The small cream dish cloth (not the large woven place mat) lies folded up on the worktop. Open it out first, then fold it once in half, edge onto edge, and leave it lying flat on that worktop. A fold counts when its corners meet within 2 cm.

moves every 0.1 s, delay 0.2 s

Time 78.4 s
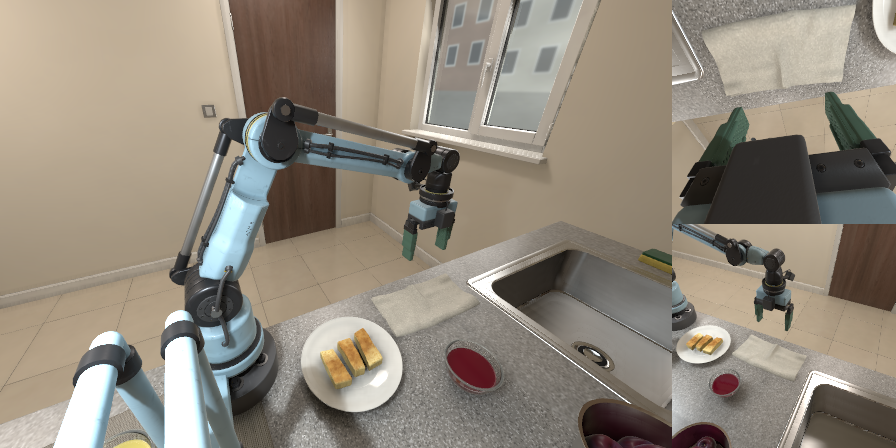C528 R551588383500600499411500454094

hold
hold
hold
hold
hold
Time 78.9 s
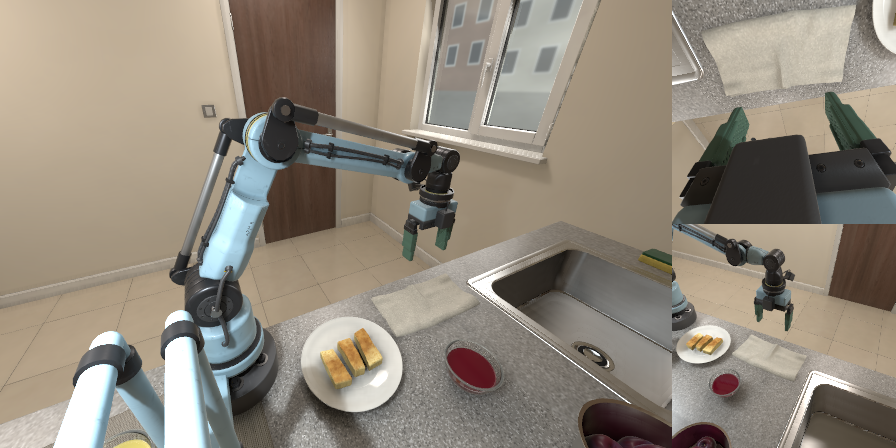C528 R551588383500600499411500454094

done
